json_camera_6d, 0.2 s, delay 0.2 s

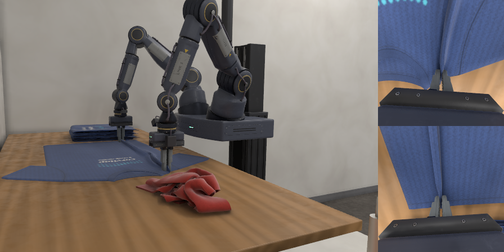R -347 70 1664, -1 99 12, -90 5 -44, 5. L -77 139 1111, -2 99 12, 90 -3 44, 6. Base. Camera 1086, 1 -99 -12
{"right": {"position": [-0.347, 0.070, 1.664], "rotation": [0.445, 0.114, -0.888, -0.895, 0.045, -0.443], "gripper": 0.005}, "left": {"position": [-0.077, 0.139, 1.111], "rotation": [-0.444, -0.116, 0.888, 0.896, -0.035, 0.444], "gripper": 0.006}, "base": [0.000, 0.000, 0.000]}

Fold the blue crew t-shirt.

{"right": {"position": [-0.347, 0.072, 1.665], "rotation": [0.444, 0.113, -0.889, -0.896, 0.044, -0.442], "gripper": 0.007}, "left": {"position": [-0.077, 0.142, 1.111], "rotation": [-0.445, -0.112, 0.889, 0.896, -0.045, 0.442], "gripper": 0.001}, "base": [0.000, 0.000, 0.000]}
